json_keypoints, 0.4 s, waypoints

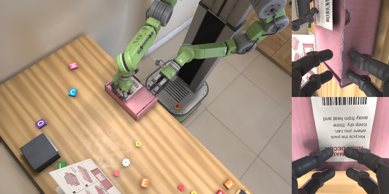R 644 -25 84, 7 -1 -100, -2 100 -1, 14, tips 18 -17 145, 18 13 144, -18 16 146, -18 -16 146. L 511 68 76, 86 2 -50, -50 -1 -86, 23, tips 18 20 146, 18 -19 146, -18 -19 146, -18 19 146. Base. Camera 1036 357 1140, -39 -24 -89, -71 70 13
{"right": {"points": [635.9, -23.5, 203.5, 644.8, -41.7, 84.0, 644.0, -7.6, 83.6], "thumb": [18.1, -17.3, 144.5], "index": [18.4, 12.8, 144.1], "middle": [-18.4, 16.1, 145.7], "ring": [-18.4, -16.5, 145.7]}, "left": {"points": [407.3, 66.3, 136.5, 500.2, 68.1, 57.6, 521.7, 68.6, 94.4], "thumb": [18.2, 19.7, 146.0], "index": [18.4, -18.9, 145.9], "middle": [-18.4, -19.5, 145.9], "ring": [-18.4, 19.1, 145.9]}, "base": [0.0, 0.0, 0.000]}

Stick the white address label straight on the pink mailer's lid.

{"right": {"points": [606.0, -23.4, 194.7, 620.8, -43.9, 75.6, 619.9, -3.0, 75.5], "thumb": [18.0, -18.2, 146.0], "index": [18.4, 17.8, 146.1], "middle": [-18.4, 18.9, 146.1], "ring": [-18.4, -17.8, 146.3]}, "left": {"points": [409.5, 67.1, 134.7, 502.0, 69.1, 55.1, 524.3, 69.6, 93.4], "thumb": [18.2, 20.7, 147.0], "index": [18.4, -20.2, 146.5], "middle": [-18.4, -20.4, 146.5], "ring": [-18.4, 20.2, 146.9]}}
